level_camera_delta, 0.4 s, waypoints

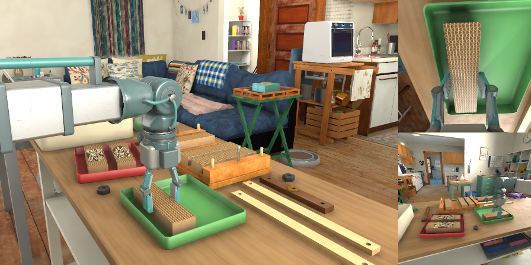R -80 342 676, 0 100 0, 84 0 54, 51. Camera 1179, 0 27 96, 100 0 0

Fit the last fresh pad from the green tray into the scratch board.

R500467504500502500497
